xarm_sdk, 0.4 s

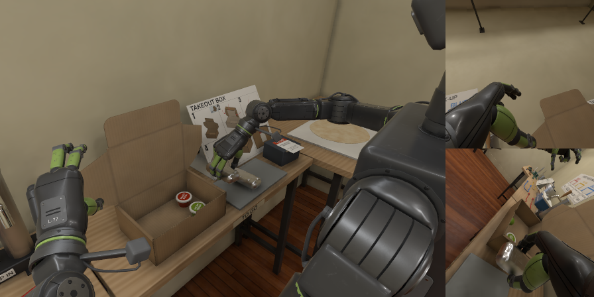R 505 -38 922, 22 4 -97, 6 100 5, 50, tips 16 13 124, 24 78 126, 6 78 125, -10 41 58, -21 41 52. L 465 378 1128, 75 -56 -34, -41 1 -91, 89, tips 15 5 124, 24 -99 125, 6 -99 125, -10 -40 66, -21 -39 60. Base. Camera 23 506 1412, 59 -65 -49, -73 -68 2
right.set_servo_cartesian([504.8, -37.6, 922.1, 177.0, 12.6, 175.7])
right.set_gripper_position(442)
right.move_thumb(15.7, 13.1, 124.3)
right.move_index(23.9, 78.0, 125.6)
right.move_middle(5.9, 78.2, 125.3)
right.move_ring(-9.6, 41.2, 57.9)
right.move_little(-21.4, 40.7, 52.3)
left.set_servo_cartesian([465.2, 377.8, 1128.1, -110.7, -13.1, -121.9])
left.set_gripper_position(784)
left.move_thumb(15.3, 4.9, 124.2)
left.move_index(23.6, -98.6, 125.4)
left.move_middle(6.0, -98.8, 125.3)
left.move_ring(-9.6, -40.3, 66.4)
left.move_little(-21.5, -39.4, 60.0)
base.move(0.0, 0.0, 0.0)

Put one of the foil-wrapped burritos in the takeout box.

right.set_servo_cartesian([521.6, 53.2, 942.1, 173.1, 12.9, 171.2])
right.set_gripper_position(313)
right.move_thumb(16.3, 24.6, 123.3)
right.move_index(23.5, 72.6, 125.2)
right.move_middle(5.8, 71.7, 123.9)
right.move_ring(-10.6, 42.2, 55.9)
right.move_little(-21.1, 40.9, 52.0)
left.set_servo_cartesian([465.3, 378.3, 1127.9, -110.7, -13.1, -122.0])
left.set_gripper_position(780)
left.move_thumb(15.2, 5.0, 124.2)
left.move_index(23.9, -98.4, 125.4)
left.move_middle(6.0, -98.4, 125.3)
left.move_ring(-9.6, -40.3, 66.5)
left.move_little(-21.3, -39.4, 60.1)
